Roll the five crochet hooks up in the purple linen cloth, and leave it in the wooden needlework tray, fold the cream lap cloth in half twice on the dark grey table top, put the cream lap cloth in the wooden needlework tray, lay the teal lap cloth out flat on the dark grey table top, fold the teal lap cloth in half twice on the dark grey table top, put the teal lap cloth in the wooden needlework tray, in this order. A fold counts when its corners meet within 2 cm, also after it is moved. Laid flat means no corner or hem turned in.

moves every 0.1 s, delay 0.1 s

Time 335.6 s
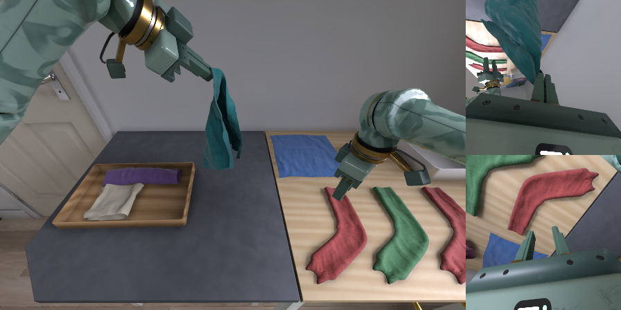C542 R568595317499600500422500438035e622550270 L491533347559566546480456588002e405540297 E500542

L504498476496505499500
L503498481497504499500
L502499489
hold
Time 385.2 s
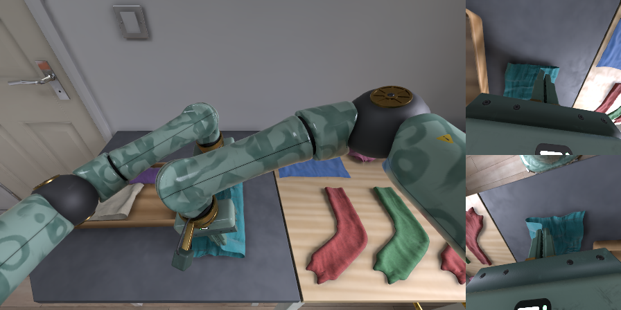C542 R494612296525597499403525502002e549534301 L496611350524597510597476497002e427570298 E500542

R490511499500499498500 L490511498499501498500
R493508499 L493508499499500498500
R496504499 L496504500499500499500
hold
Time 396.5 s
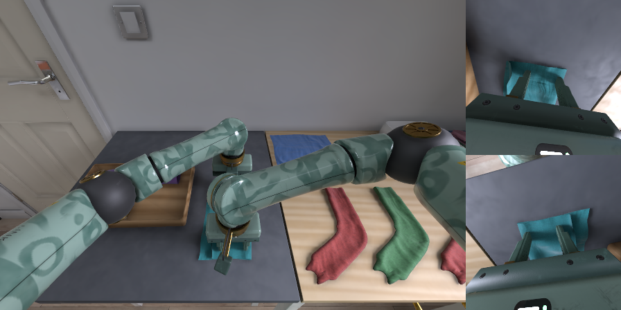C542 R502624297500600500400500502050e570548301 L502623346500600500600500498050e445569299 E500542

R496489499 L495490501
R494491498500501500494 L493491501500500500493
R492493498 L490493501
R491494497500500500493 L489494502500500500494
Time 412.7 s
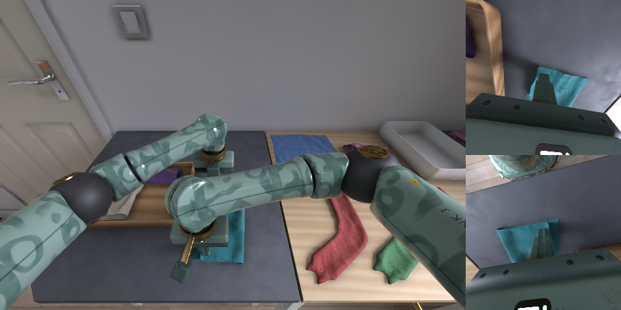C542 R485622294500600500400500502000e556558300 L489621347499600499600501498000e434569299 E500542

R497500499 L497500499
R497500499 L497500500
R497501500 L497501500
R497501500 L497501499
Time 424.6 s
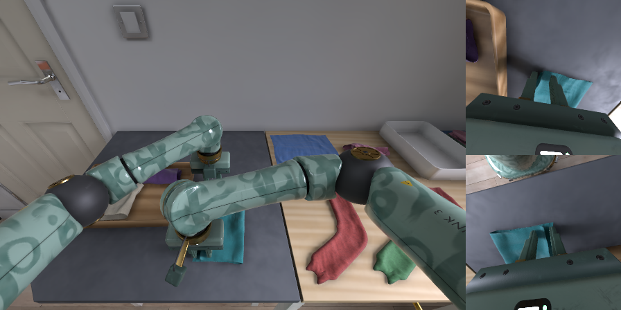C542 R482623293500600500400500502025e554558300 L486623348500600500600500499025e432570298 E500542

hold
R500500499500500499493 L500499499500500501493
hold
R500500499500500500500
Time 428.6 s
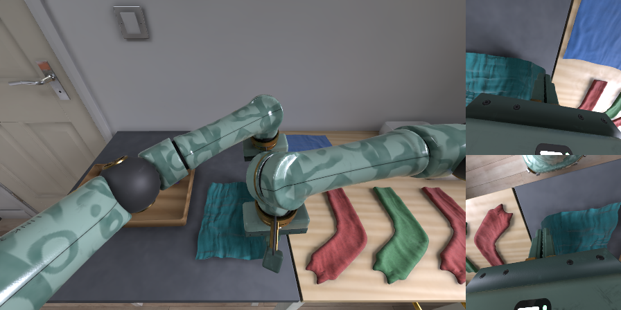C542 R524607292509600500400509502002e590543296 L528606347515598515599485497002e459561299 E500542

R512516500 L513516500502500498500
R511517499501500499500 L512517500503500498500
R510517499501500498500 L510517499503500498500
R508516499 L508516499502500498500
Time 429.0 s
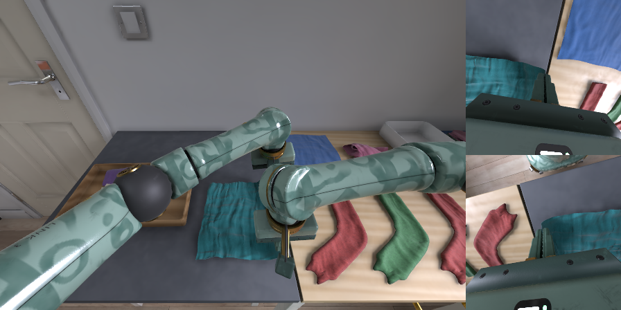C542 R529614292511599500401511502002e594549294 L534613347517597517598483496002e464564297 E500542

R506514500500501498500 L506515500502500498500
R505513500 L504513500502500498500
R504511500500500499500 L503511499502500498500
R503508500 L502508499502500498500
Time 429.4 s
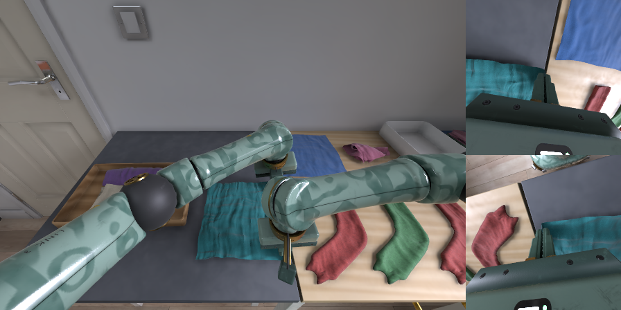C542 R532621292513599500401513502002e595553293 L537619347520596520598480496002e465567295 E500542

R502504499 L501504499
R501503499
R500503499 L500500500
hold
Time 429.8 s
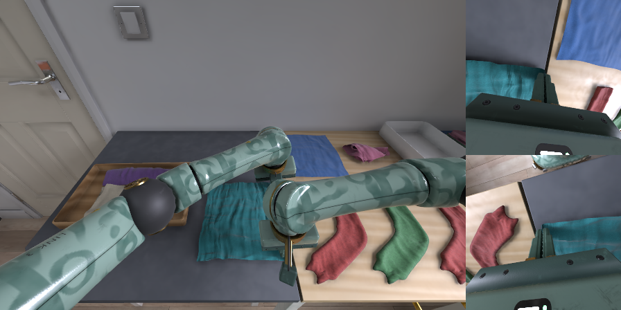C542 R533623292514599500401514502002e596554292 L537622347522595522598479496002e464569295 E500542

hold
L499500500
R500502499 L499501501
L499502501500500501500
L499502500
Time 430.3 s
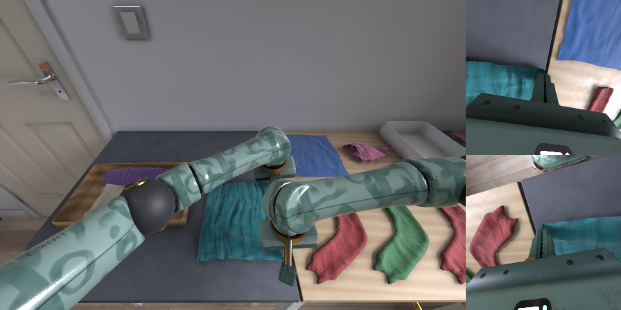C542 R533623292514599500401514502002e596554292 L537622347522595522598479496002e464569295 E500542

R500502500
hold
R500502499
hold
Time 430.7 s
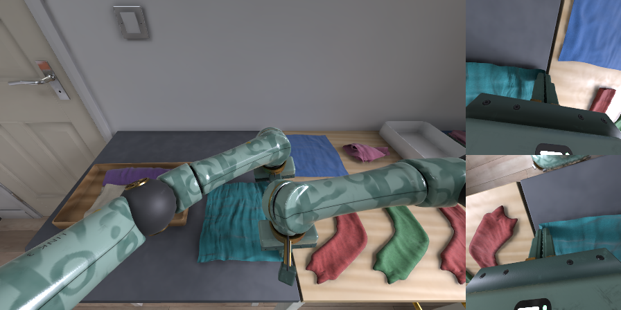C542 R533623292514599500401514502002e596554292 L537623347521595522598480496002e465569294 E500542

R499499499
R495498500 L496498499
R491497500500500499500 L490498499
R485496499 L485497500
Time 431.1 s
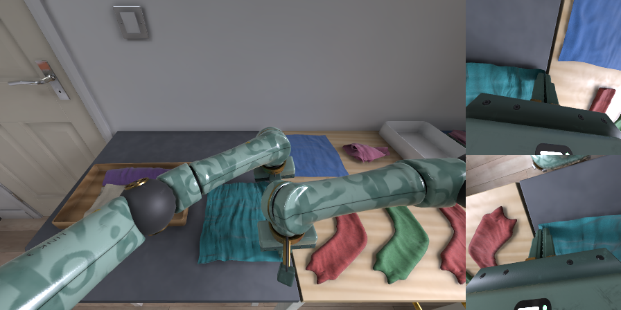C542 R532623292514599500401514502002e595554293 L536622347521595522598480496002e464569295 E500542

R482496499 L482496500499500499500
R481496499 L481495499
R480495499e480500507 L481495499
R480495499500500499500e479500507 L481495499499501500500
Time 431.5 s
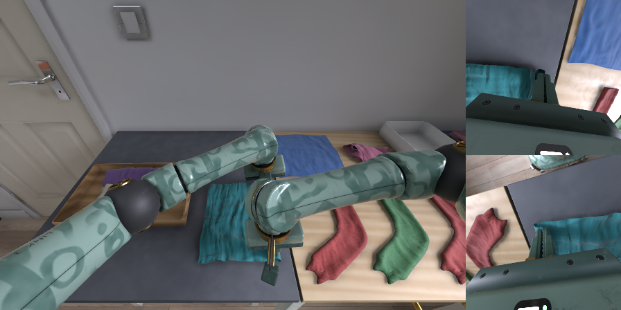C542 R525622292515599500401515502002e587553296 L529621347522595521598479496002e455571296 E500542

R480496499 L480496499
R480495500 L480496499499500499500
R480495499 L481495499
R479495499 L480495499
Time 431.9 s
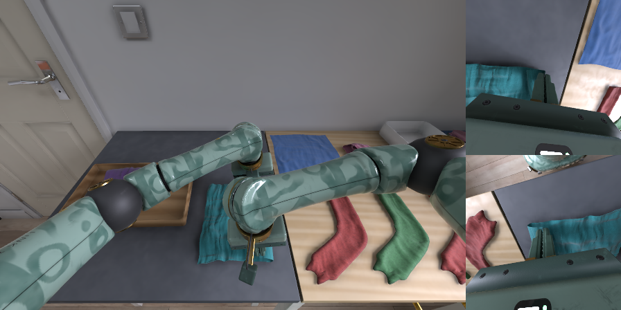C542 R516620292516599500401516502002e578552299 L520619347522595520597478495002e447572297 E500542

R480496499 L480496499
R481495499500499499500 L481496499499500500500
R481495499 L481495500
R480495500 L480495500
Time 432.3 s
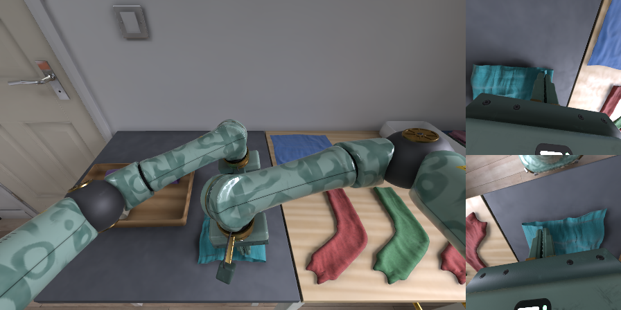C542 R508618292517599499401517502002e569550301 L512617347523595520597478496002e438573298 E500542

R480496499 L480495499499500499500
R480496499e480500500 L480496499
R481495499500500499500e480500499 L481496499
R481495499 L481495500
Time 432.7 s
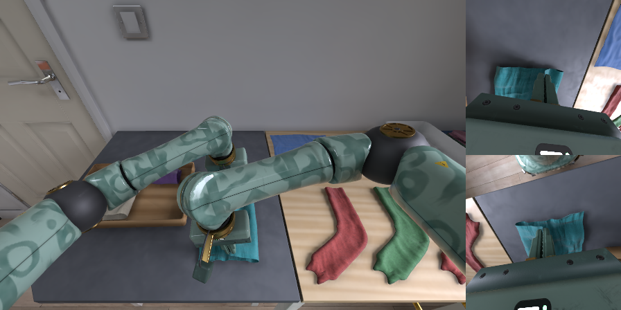C542 R499616293517599500402517501002e560548302 L503615348524595519597477496002e430573297 E500542

R480495499 L481494500499501499500
R482495499 L483495499
R484494500500500499500 L485494499
R491492500 L492491499499500499500
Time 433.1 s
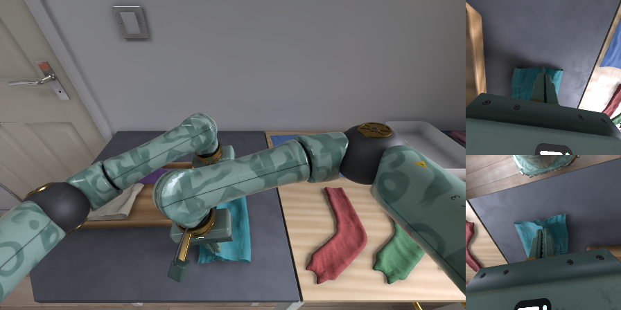C542 R491614293518598499402518501002e551547302 L495614348525595518597476495002e423572296 E500542

R499489499500500499500 L500488500
R507486499500500498500 L507486500498500499500
R511485500 L512485500498500499500
R513485499500500497500 L514484499499500498500
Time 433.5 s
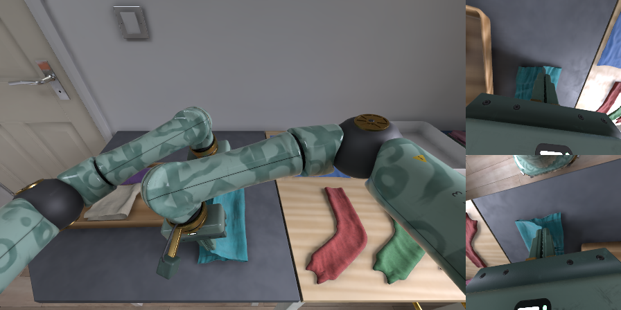C542 R490609293521598499402521501002e550542302 L495608348526595516597474496002e423569298 E500542

R515485500 L515486499499501498500
R516487500500500497500e512490501 L516488500498501498500
R518490499 L518490500
R519493499500501498500 L519492500499500498500
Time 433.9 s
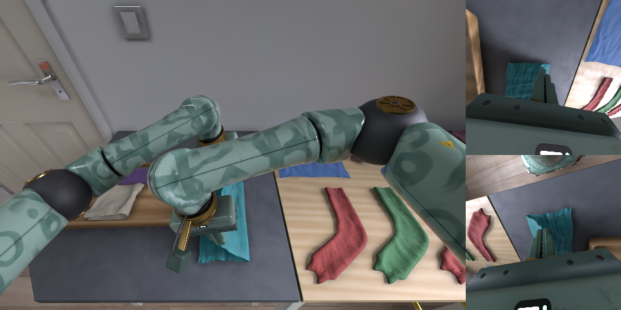C542 R496604293524597499403524501002e553537302 L501603348528595513596472496002e427567299 E500542

R520493499500500497500 L519493500499500498500
R520493500500500497500 L520493499499500498500
R520494500500500498500 L520494499499500499500
R519497499500500498500 L519497500499500499500
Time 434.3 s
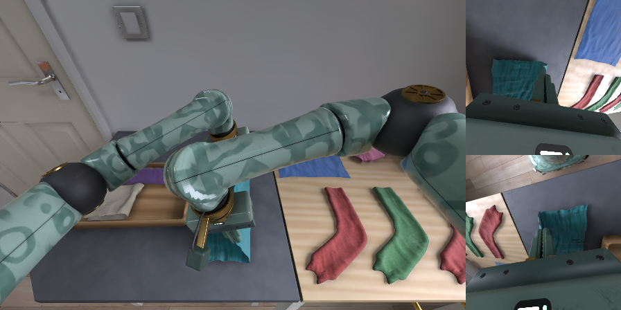C542 R504601293527596500404527502002e560533302 L509600348530595511595470496002e434564301 E500542

R519500500500500497500e514500500 L519500500499501498500
R520503500 L520502499499501498500
R520505500500500498500 L520504500498500498500
R520505500500500497500 L519505500
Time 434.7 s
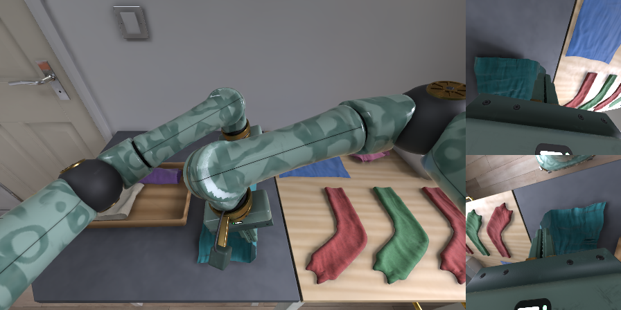C542 R513601293529596499404529502002e567533302 L518600347532594509595468496002e442563301 E500542

R519506500 L519506499499500498500
R518507499500500498500 L518507499499500498500
R518509500500500497500 L518509500499500498500
R516512500500500497500e510510499 L515511500499500499500
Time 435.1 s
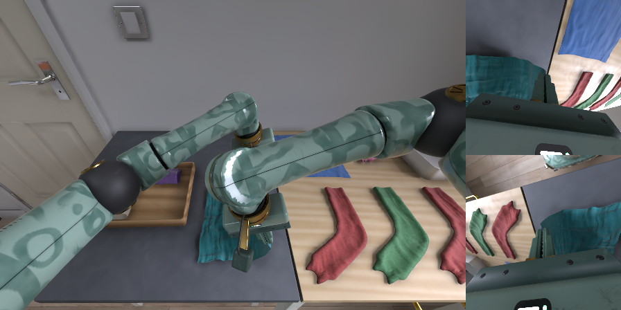C542 R522604292533594499406533502002e574534301 L527604347535594506594466497002e451564300 E500542

R514514499500500497500 L514513500499501498500
R513514500 L513514500499501498500
R512514500500500498500 L512513500499500498500
R510512499501500498500 L510511499499500499500
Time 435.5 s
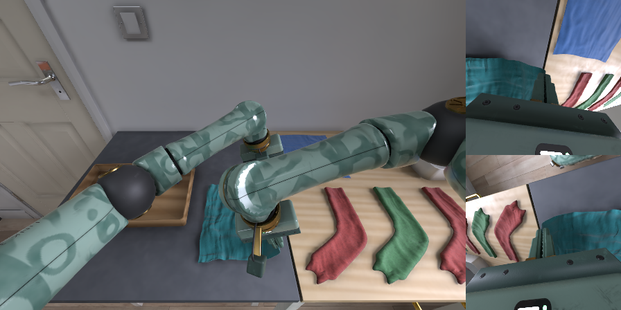C542 R528610293536593499407536501002e577538300 L532609347536593504593464497002e456565299 E500542

R508509499501500498500 L508508500499500499500
L504504500
R501501500 L501501499
hold
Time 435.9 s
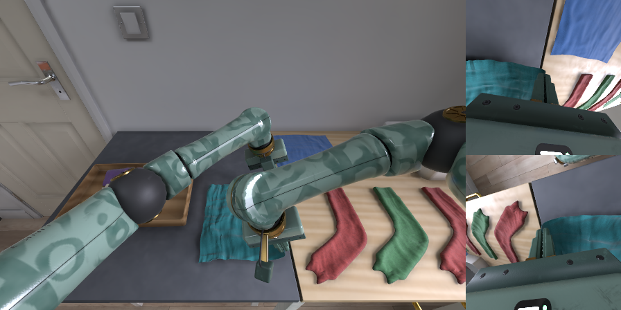C542 R531614292538592499408538502002e578540300 L535613347538593502593462497002e461566297 E500542

hold
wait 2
R497496499 L497496500
R495491499 L494492500
R492487499 L490488499
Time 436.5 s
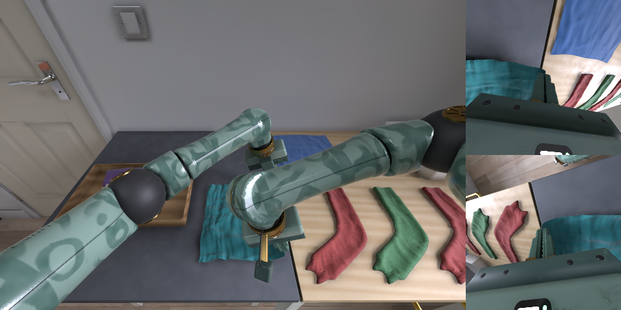C542 R530613292538593500408538502002e578540300 L535613347538593503593462497002e460566297 E500542

R490486499 L489486499
R489485499500501501500e492491501 L488485499
R488485499e492492501 L488486498
R487486499 L486487499
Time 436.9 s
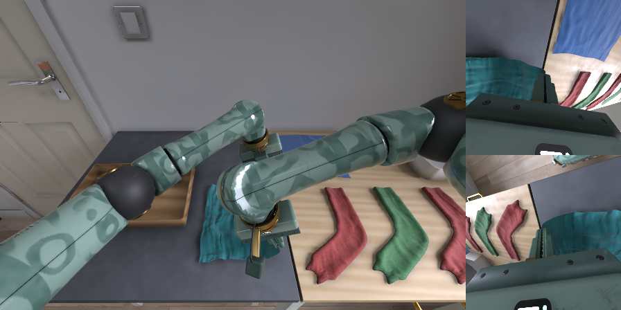C542 R527607292538593499407538502002e575535301 L531607347538593503593462497002e455565299 E500542

R485488499 L484488499499500500500
R483491500 L483491499
R483493499 L483493499
R482494499 L482493499
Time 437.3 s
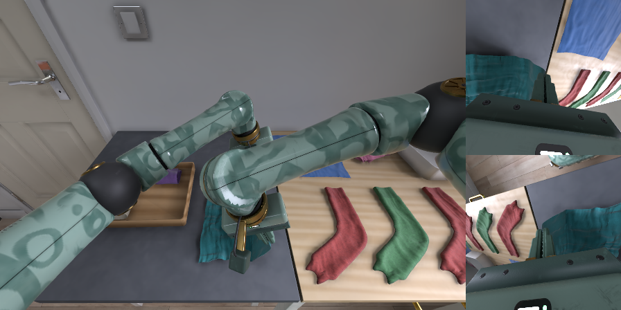C542 R520602293537593499407537502002e568531301 L524602347538593503593462498002e448564300 E500542

R482494500 L482494499
R482495499e483499500 L482495499
R482497499e484502500 L481496499
R481499499 L481499499
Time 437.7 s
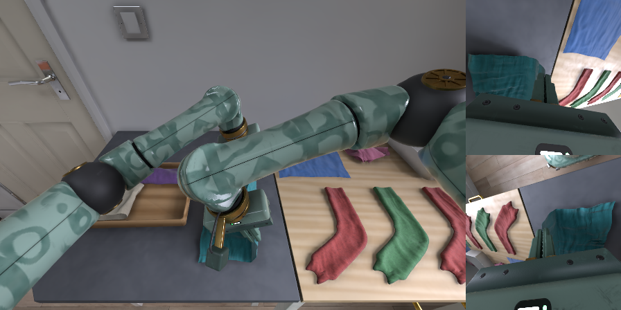C542 R513600293537593499407537503002e561529302 L516600347538593502593462498002e440565301 E500542

R481502499 L482502499
R482504499 L482504500
R482505500 L481504500
R482505500 L481505499
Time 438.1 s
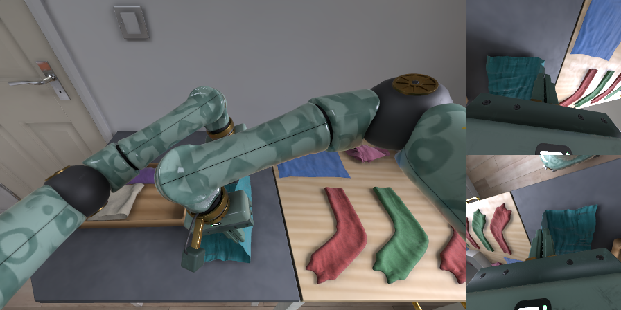C542 R505601293538593499407538503002e553531301 L508600347538593502593462498002e433566300 E500542

R482506499 L482506499
R483507499 L483508499
R485509499e487514499 L484509499
R486511499e489516499 L485511500
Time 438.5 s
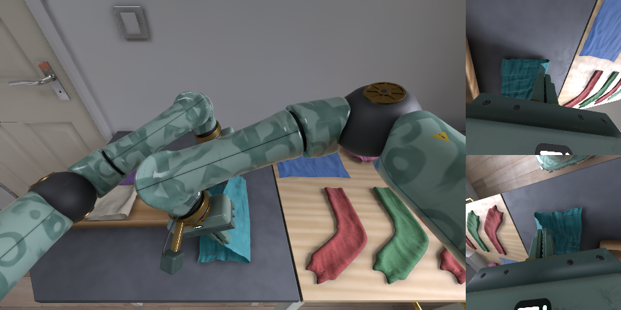C542 R497604293538593499407538502002e545533301 L500603348538593502593462498002e427569298 E500542

R487513500e489513498 L487513500
R488513500e488511497 L488513499
R488513499e489511497 L489513499
R490511499 L490511500
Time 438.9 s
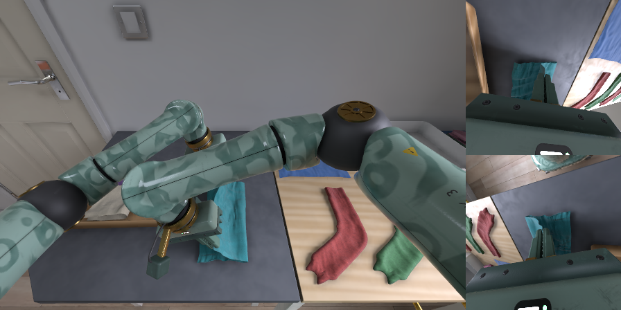C542 R491609293537593499407537502002e540539300 L494608347538593502593462498002e422572296 E500542

R493509500 L492508500
L496504499
R499501499
hold
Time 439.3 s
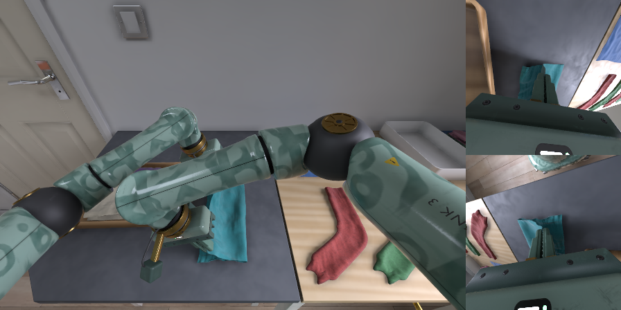C542 R488613293537593499407537502002e536542299 L491612347538593502593462498002e420574295 E500542

hold
R499500500 L499500500
R498501499499500499500 L498501499500500499500
R497503499499500498500 L497503498500500498500
R496504499500500497500 L496503498500500497500
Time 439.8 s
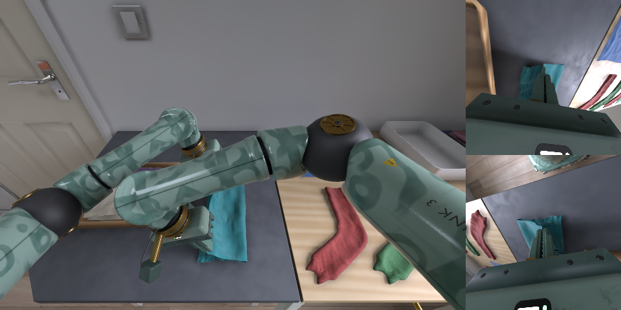C542 R487613293538593499407538502002e535542298 L490613347538592502592462498002e420574294 E500542

R495504498 L495504498500500497500
R496504498500499498500 L495504498500500497500
R496504498500499497500 L496504498499500497500
R496504499500500497500 L496504498499501498500
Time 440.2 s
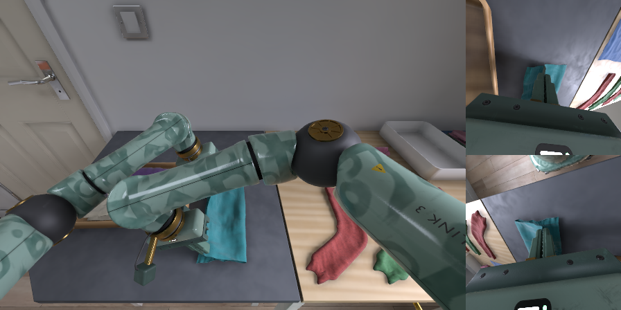C542 R485615293541591499409541501002e532543297 L489614347542591502591458498002e417577292 E500542

R496504499 L496504499500501498500
R498504499500500499500 L497503499500500498500
R498504499500500499500 L497503499499500498500
R498505499500500499500 L498504499499500498500
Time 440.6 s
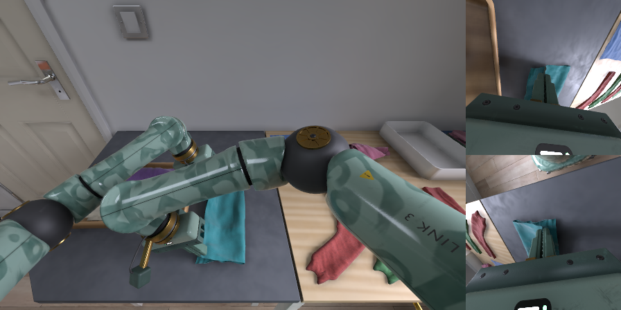C542 R484617292544590499410544501002e528544296 L487616347545589501589455498002e416578291 E500542

R498505499500500499500 L498504499500500498500
R499504499500500499500 L498504499
R499503499501500499500 L499504499500500499500
R499504500501500499500 L499504499499500498500
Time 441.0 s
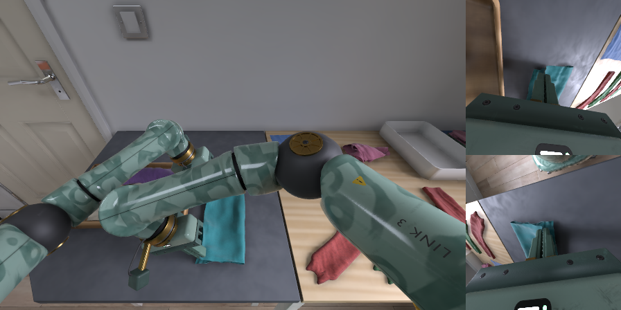C542 R483619292545589498411545501002e526546295 L486618346547588500588453498002e415580290 E500542

R498504500500500499500 L499504499
R498504499 L499504499500500499500
R499503499500500499500 L499503500500500499500
R500502499 L499501500500500499500
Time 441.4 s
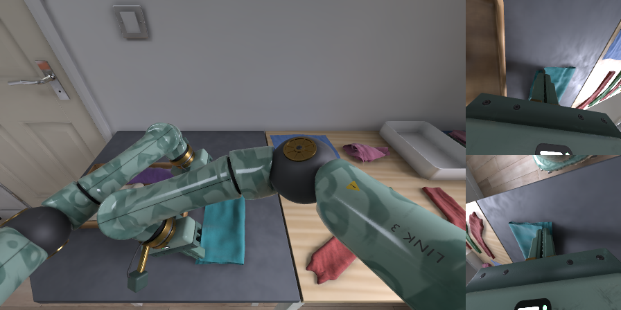C542 R482621292546589499411546501002e524548293 L485621346549587499587451498002e414581289 E500542

hold
L500500499
hold
hold
R499499500500500500512 L499498500500500500512
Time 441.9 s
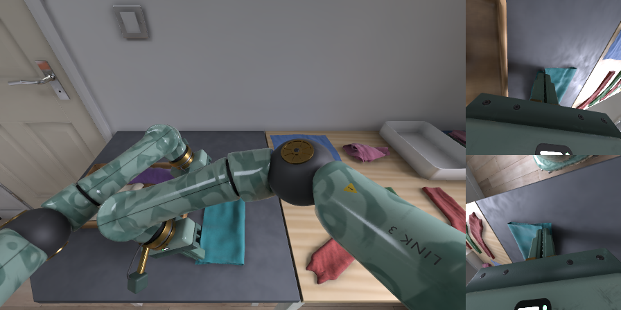C542 R482622292547588499412547501002e524548293 L485621346549587499587451498002e414581289 E500542

R499498500
L500498499
L500499499
hold
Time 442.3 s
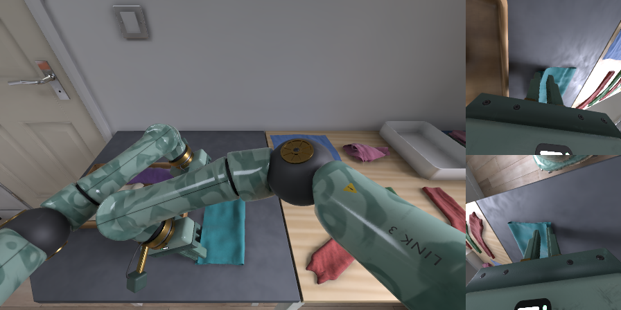C542 R482621292547588499412547501014e524548293 L485621346550587499587450498014e414581289 E500542

hold
hold
R499497499500500502500 L499497499500500502500
R499495499500500505500 L499495499500500505500
R499493500501500508500 L499492500500500508500
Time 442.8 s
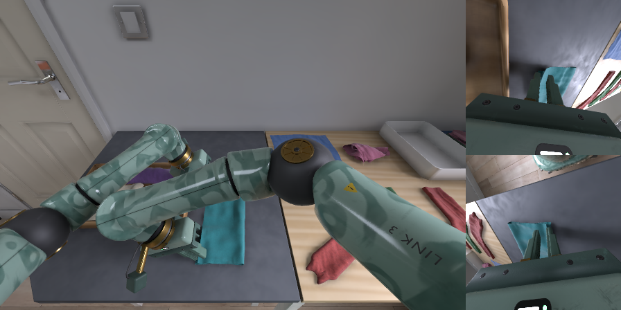C542 R482621292546589499411546501014e524547293 L485620346549587499587451498014e414581289 E500542

R499492500501500510510 L499492500500500510512
R499492500500500511500 L499492500500500512500
R501493501500500512515e527505510 L501493499499500514526
R503494501500500513500 L503494500499500515500
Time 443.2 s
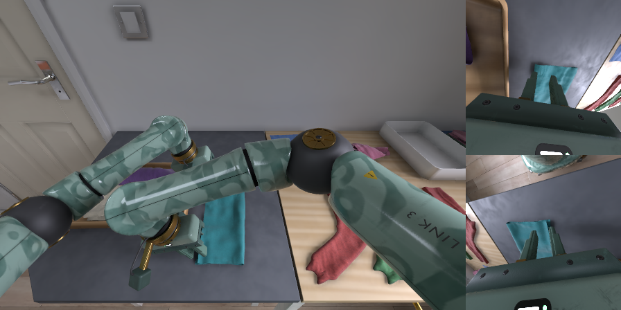C542 R481618292533594500406533502024e532546297 L484617346536593500593464498026e416576293 E500542

R503495501500500514514 L504495500500501515513
R503495502500500514500 L503495500500501515500
R503495502500500513507 L502495500500500514507
R503495501500500511500 L503495500500500512500
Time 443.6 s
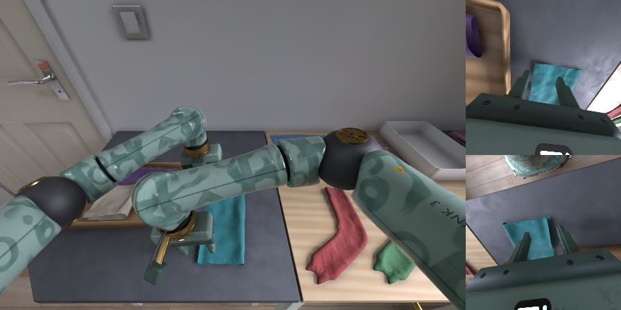C542 R482616293513599500401513502053e546549301 L485615346514599499599486498053e424569298 E500542

R503496500500500509500 L502496500500500509500
L501497500500500505500
R500499500
R499499500500500500500
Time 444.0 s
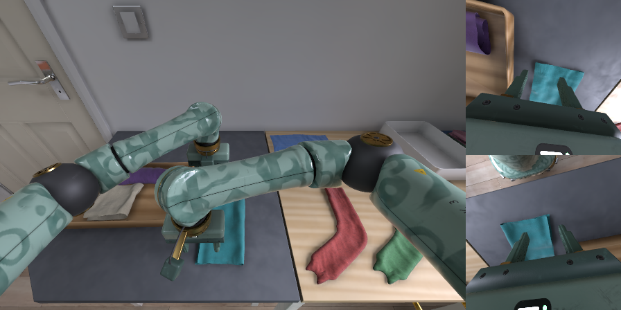C542 R483614293500600500400500502060e554552301 L486613347500600500600500498060e430565300 E500542

hold
R501500500
R503501504
R506502508
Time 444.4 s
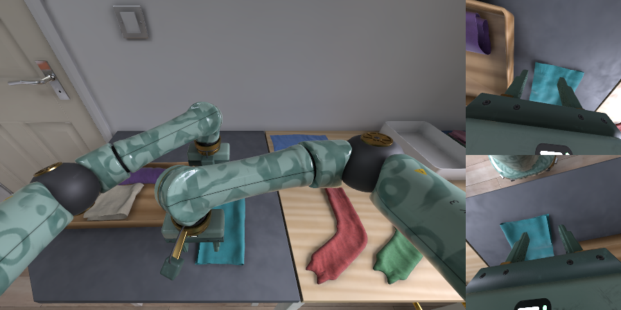C542 R483614293500600500400500502060e554552301 L486613347500600500600500498060e430565300 E500542

R509502512
R511503515
R511503517
R511503517e512507499
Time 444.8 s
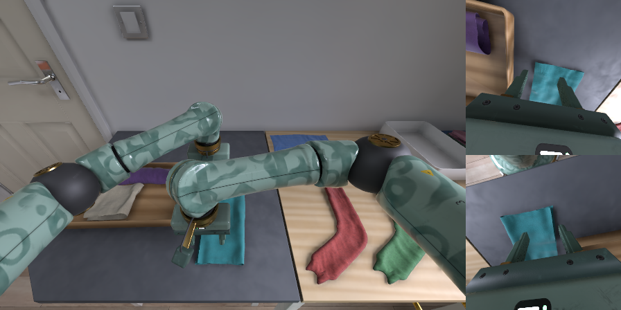C542 R487615298500600500400500502060e558553301 L486613347500600500600500498060e430565300 E500542

R511503517
R511504517500500500500
R509506514
R507508512
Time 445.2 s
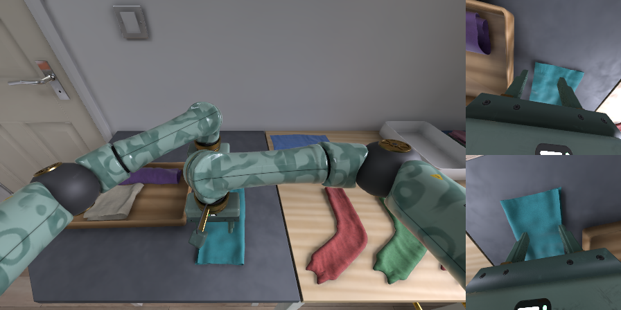C542 R491617306500600500400500502060e563555301 L486613347500600500600500498060e430565300 E500542

R505508510
R504509508
R503509505
R502509502
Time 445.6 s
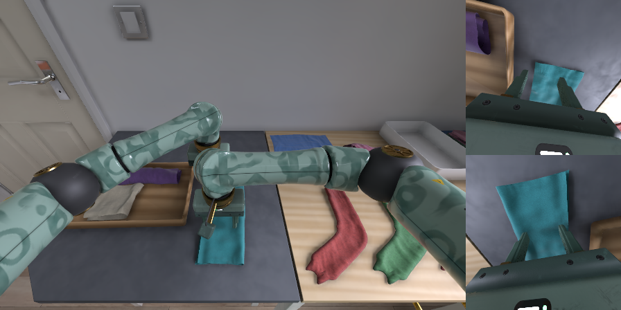C542 R494621310500600500400500502060e565558300 L486613347500600500600500498060e430565300 E500542

R501508500
R500506500
hold
R500500499
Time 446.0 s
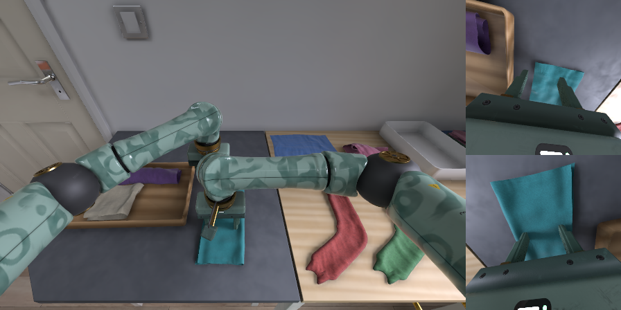C542 R494624311500600500400500502060e565561300 L486613347500600500600500498060e430565300 E500542

hold
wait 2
R500500500
R500501499
R500502499
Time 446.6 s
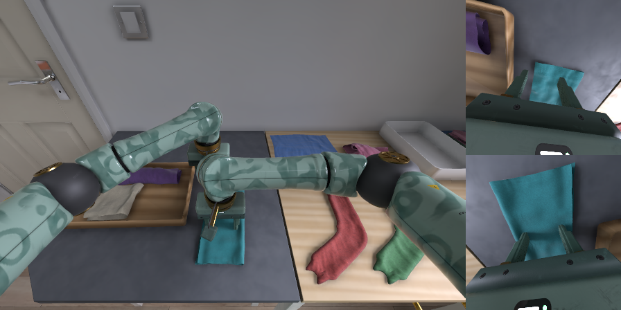C542 R494625311500600500400500502060e565561299 L486613347500600500600500498060e430565300 E500542

hold
R500502498
R500502496
R500501493
